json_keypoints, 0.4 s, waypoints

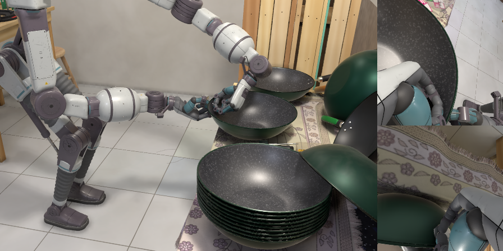R 669 82 638, 87 0 50, 46 40 -79, 0, tips 24 47 133, 27 68 135, 9 56 79. L 677 76 634, -88 12 -46, -23 75 62, 0, tips 24 -52 131, 28 -67 136, 9 -55 78. Base. Camera 923 -1478 1347, -20 87 -46, 97 23 2
{"right": {"points": [565.3, 82.4, 578.4, 664.6, 78.1, 646.3, 673.8, 86.1, 630.4], "thumb": [24.1, 46.7, 133.3], "index": [27.3, 68.3, 135.5], "middle": [8.9, 55.7, 78.7]}, "left": {"points": [782.4, 62.0, 689.6, 674.7, 83.3, 640.1, 679.3, 68.3, 627.7], "thumb": [24.5, -51.7, 131.2], "index": [27.5, -66.8, 135.5], "middle": [8.8, -55.5, 78.2]}, "base": [0.0, 0.0, 0.000]}

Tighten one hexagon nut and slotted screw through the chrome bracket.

{"right": {"points": [565.8, 81.0, 578.2, 665.2, 76.9, 646.1, 674.3, 84.9, 630.3], "thumb": [24.8, 52.4, 130.4], "index": [28.3, 61.4, 131.4], "middle": [8.9, 55.7, 78.6]}, "left": {"points": [782.2, 62.8, 690.4, 674.6, 84.2, 640.7, 679.3, 69.2, 628.3], "thumb": [24.6, -44.8, 132.7], "index": [27.3, -71.5, 135.1], "middle": [8.8, -55.3, 89.6]}, "base": [-0.1, 0.0, 0.000]}
